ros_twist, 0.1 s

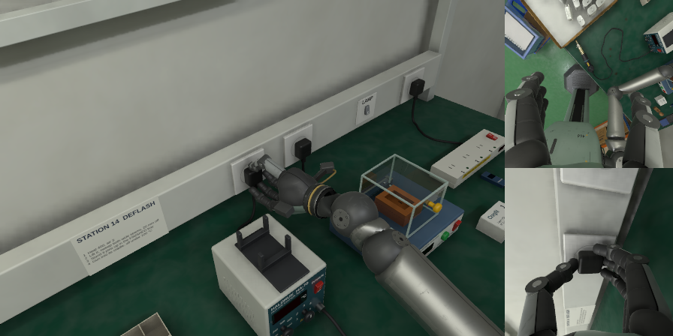R 667 -673 115, 77 -61 -19, -25 -3 -97, 35, tips 0 -24 143, 23 15 144, 0 29 146, -23 25 146. L 479 -67 462, 0 0 -100, 0 -100 0, 126, tips 0 76 145, 23 -74 147, 0 -74 147, -23 -74 147. Camera 558 -70 626, 15 -77 -62, -99 -14 -7

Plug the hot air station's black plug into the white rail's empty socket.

right_twist: {linear: {x: 0.007, y: -0.003, z: 0.000}, angular: {x: 0.00, y: 0.00, z: 0.00}}
right_gripper: {position: 0.020}
right_thumb: {thumb_x: 0.000, thumb_y: 0.000, thumb_z: 0.000}
right_index: {index_x: 0.000, index_y: 0.000, index_z: 0.000}
right_middle: {middle_x: 0.000, middle_y: 0.000, middle_z: 0.000}
right_ring: {ring_x: 0.000, ring_y: 0.000, ring_z: 0.000}
left_twist: {linear: {x: 0.000, y: 0.000, z: 0.000}, angular: {x: 0.00, y: 0.00, z: 0.00}}
left_gripper: {position: 0.126}
left_thumb: {thumb_x: 0.000, thumb_y: 0.000, thumb_z: 0.000}
left_index: {index_x: 0.000, index_y: 0.000, index_z: 0.000}
left_middle: {middle_x: 0.000, middle_y: 0.000, middle_z: 0.000}
left_ring: {ring_x: 0.000, ring_y: 0.000, ring_z: 0.000}
